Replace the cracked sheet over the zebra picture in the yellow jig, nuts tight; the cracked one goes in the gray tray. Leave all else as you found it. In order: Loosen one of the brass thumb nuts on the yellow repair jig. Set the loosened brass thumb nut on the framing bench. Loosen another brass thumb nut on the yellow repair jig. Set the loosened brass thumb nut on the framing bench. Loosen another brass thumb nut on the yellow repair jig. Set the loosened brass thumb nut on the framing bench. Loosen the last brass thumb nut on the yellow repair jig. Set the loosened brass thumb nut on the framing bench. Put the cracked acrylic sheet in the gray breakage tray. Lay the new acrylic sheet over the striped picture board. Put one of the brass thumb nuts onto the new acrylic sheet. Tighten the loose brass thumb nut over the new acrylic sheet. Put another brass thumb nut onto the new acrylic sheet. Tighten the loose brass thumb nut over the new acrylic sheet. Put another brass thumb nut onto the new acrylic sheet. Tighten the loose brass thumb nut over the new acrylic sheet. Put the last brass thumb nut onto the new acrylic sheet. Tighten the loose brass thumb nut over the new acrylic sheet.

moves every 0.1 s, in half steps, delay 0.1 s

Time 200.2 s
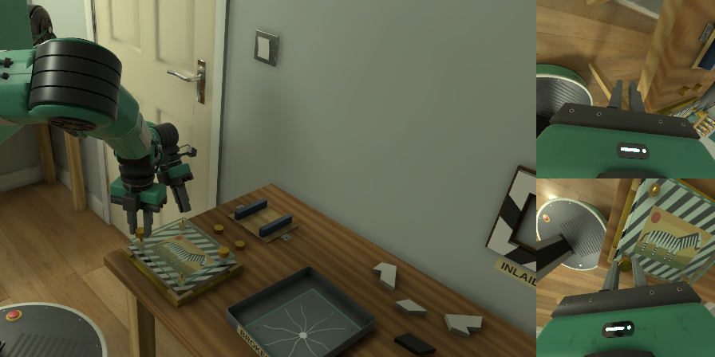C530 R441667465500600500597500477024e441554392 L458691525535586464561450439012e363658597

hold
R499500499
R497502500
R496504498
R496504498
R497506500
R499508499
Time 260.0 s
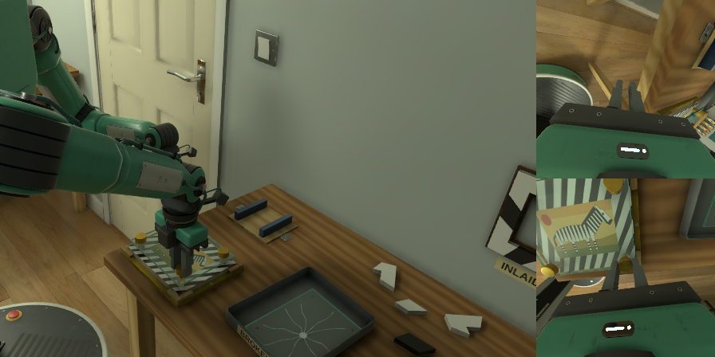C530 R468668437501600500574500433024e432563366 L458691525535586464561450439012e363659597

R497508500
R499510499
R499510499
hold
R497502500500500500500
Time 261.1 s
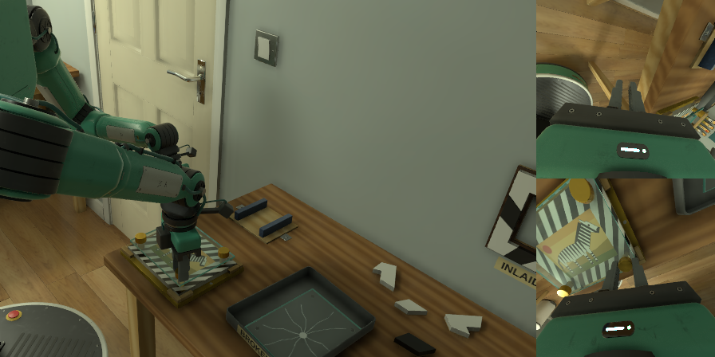C530 R468670437500600500537500407024e432565367 L457691525536586464561450439012e363659597

R501502504501614501500
R500502503501616501500e496528487
R500502503503616500500
R500502503503616500500
R501502501501614501500e501508501
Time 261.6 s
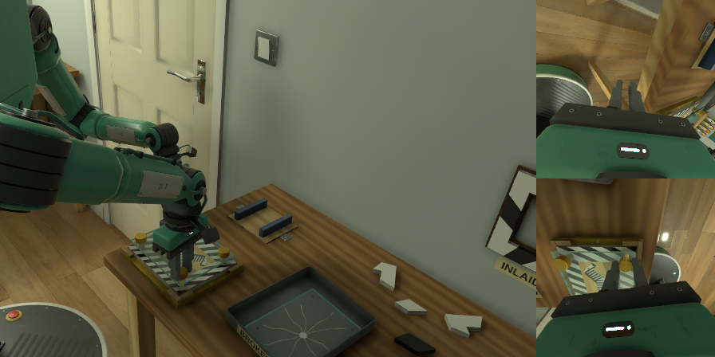C530 R468670437500600500435500424024e432567366 L458691525535586464561450439012e363658597

R501502501503614500500
R501502501503616500500e501506501
R501502501501616501500
R501502501501614501500e501504501
R501502501503616500500
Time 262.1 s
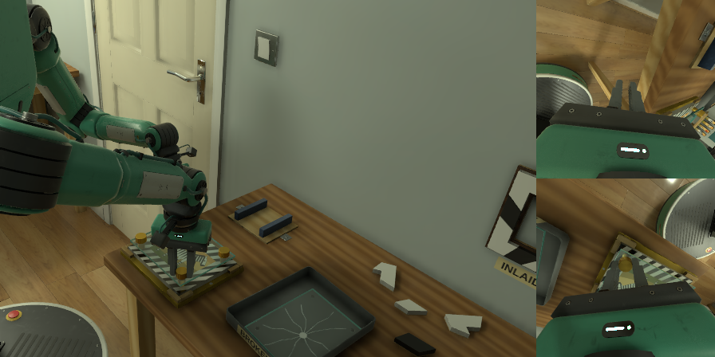C530 R468670437500600500402500521024e432568365 L458691525536586464561450439012e363658597

R501502501503616500500e500504500
R501502501501614501500
R501502501501614501500e501506501
R501502501503616500500
R500502500503616500500e500502500
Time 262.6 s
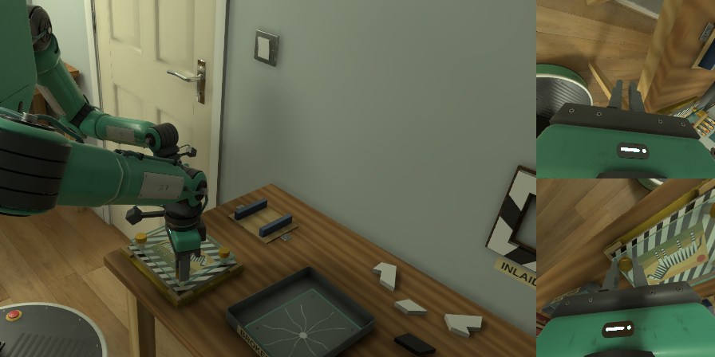C530 R468670437500600499472501596024e432569365 L458691525536586464561450439012e363659597

R500502500503616500500
R500502500503616500500
R500502500503616500500e499508496
R500502500503616500500e500502500
R500502500503616500500
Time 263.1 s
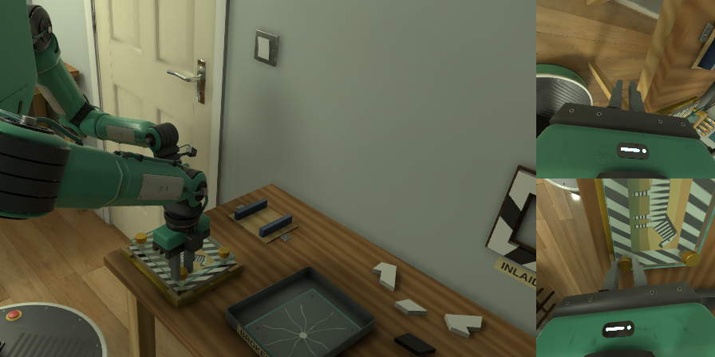C530 R468671437500600499572500570024e432569365 L458690525536586464561450439012e363658597

R500502500503614500500e500506500
R500502500503608500500
R500502500500568500500
R500502500500524500500
hold
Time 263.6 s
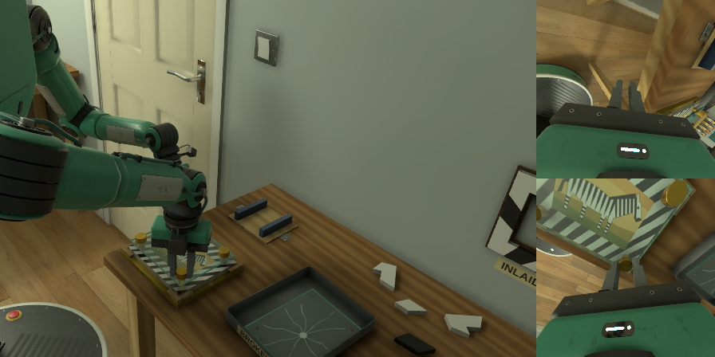C530 R468671437500600500600500494024e432570364 L458691525536586464561450439012e363659597

hold
R499498499
hold
hold
hold
R497498500
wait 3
R500500500500450500512
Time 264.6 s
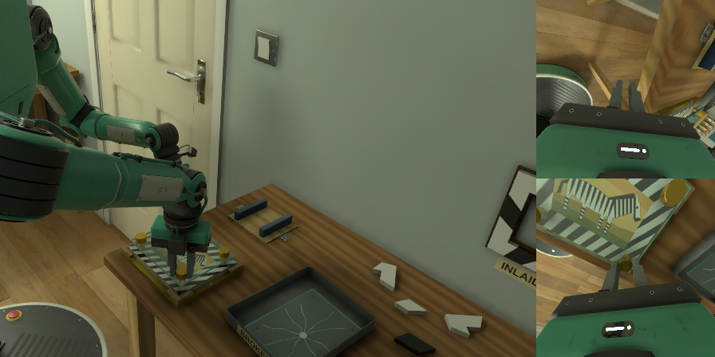C530 R468671437500600500600500493024e432570364 L458691525535586464561450439012e363659597

R501502501500402497500e501504501
R500502500500384497500
R499498501499382499500e504498507
R499498501499382499500
R500498500499382499500e501498501
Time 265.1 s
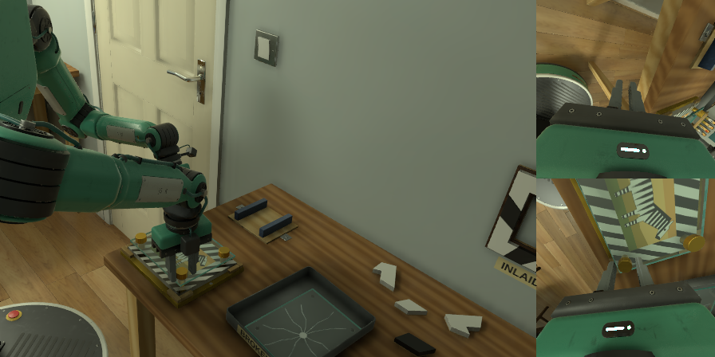C530 R468671437500600500574500568036e432570364 L458691525535586464561450439012e363658597

R499500499500382500500
R497498500500384500500e503496506
R497498500499384499500
R499496501500382497500e503498506
R497498500500382497500
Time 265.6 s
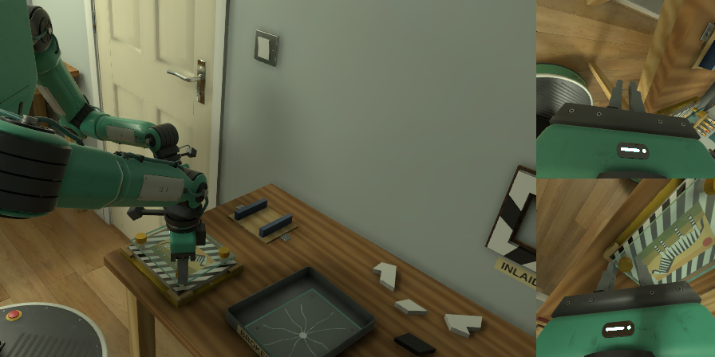C530 R469671437500600500471500596036e432569365 L458691525535586464561450439012e363659597

R497498500499382499500e501500501
R499500499499382499500
R499500499499384499500e501502501
R497500500499382499500e501496501
R497498500500382497500
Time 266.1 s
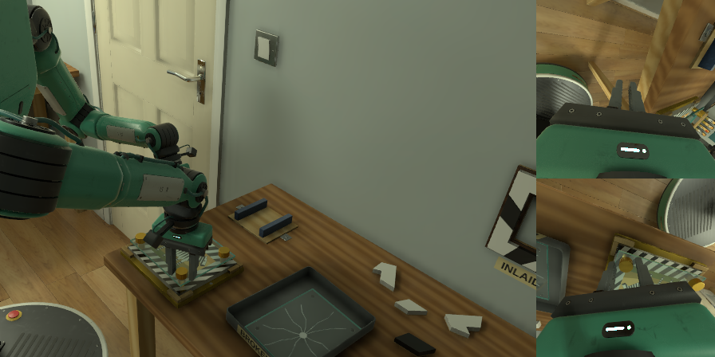C530 R468671437500600500401500516036e432569365 L458691525535586464561450439012e363658597

R497498500500382497500e500502500
R499498499499382499500e503498506
R499498499499382499500
R499498499499384499500e500498500
R499498499499384499500
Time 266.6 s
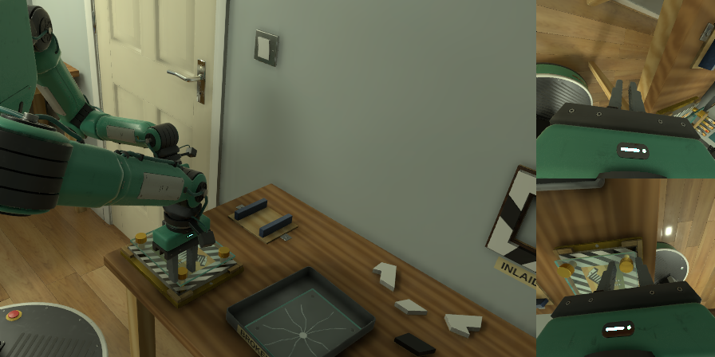C530 R468671437500600500443500418036e432569365 L458691525535586464561450439012e363659597

R497498500499382499500e501500501
R497498500501382499500
R499498499501390499500e500500500
R499500499499432499500
R499498499499476499500
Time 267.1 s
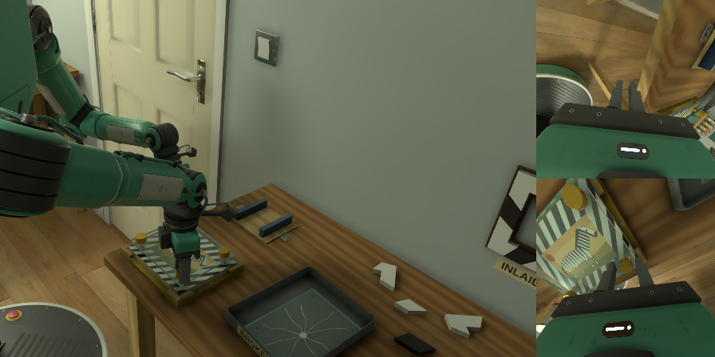C530 R468671437500600501546501411036e432568365 L458691525535586464561450439012e363658597

hold
hold
R497498500501550501464
R499498501501600501500e501504501
R499500501501616501500
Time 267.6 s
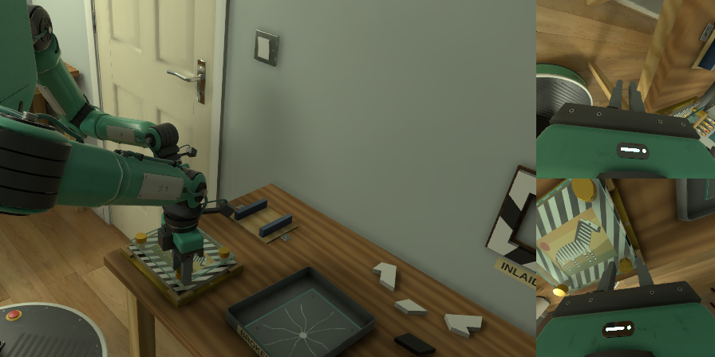C530 R468671437500600500542500409028e432569365 L458691525535586464561450439012e363658597

R499500501501618501500e503498506
R499500501501620501500
R499500501501618501500
R499500501501618501500e501502501
R499500501501618501500
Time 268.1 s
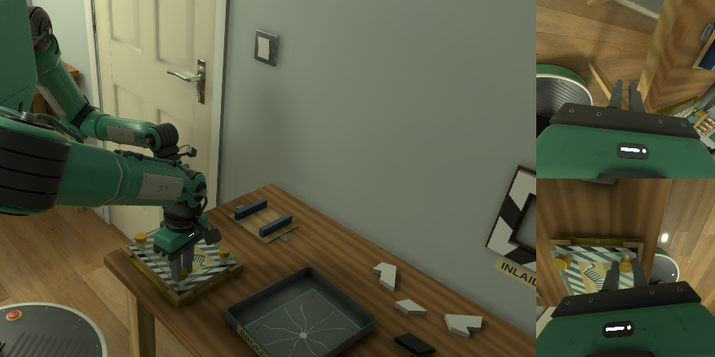C530 R468671437500600500437500422024e432569365 L458691525535586464561450439012e363659597

R500500503501618501500
R500500503501618501500e501504501
R500500503501618501500
R501500501501618501500e501504501
R501500501501618501500
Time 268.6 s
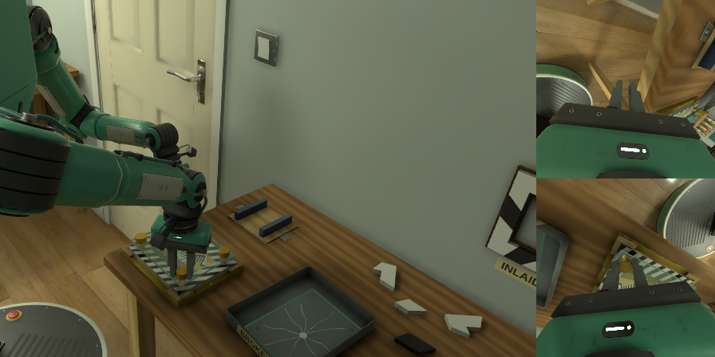C530 R468671437500600500403500523024e432569365 L458691525536586464561450439012e363659597

R501500501501618501500e501504501
R503500503503620500500
R503500503503618500500e500506500
R503500500503618500500
R503500500503618500500e500502500
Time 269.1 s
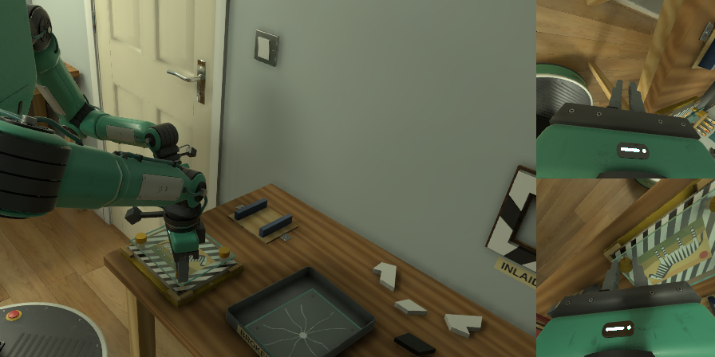C530 R468671437500600500478501598024e432569365 L457691525535586464561450439012e363659597

R503500500503618500500
R503500500503618500500e501506501
R503500500503620500500
R503500500503620500500e500504500
R503500500503618500500
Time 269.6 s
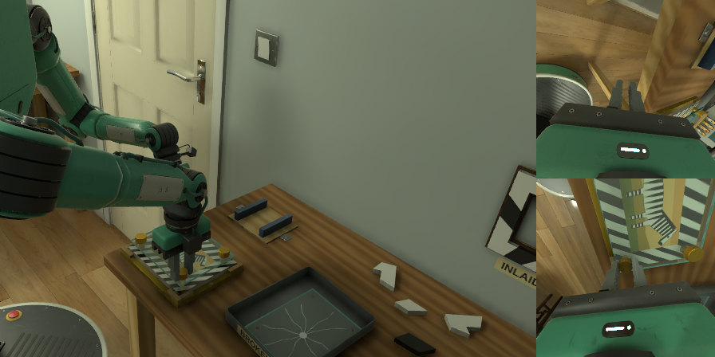C530 R468671437500600500578500562024e432570365 L458691525536586464561450439012e363658597

R501500499500610500500
R501500499500568500500
R501500499500524500500
hold
hold
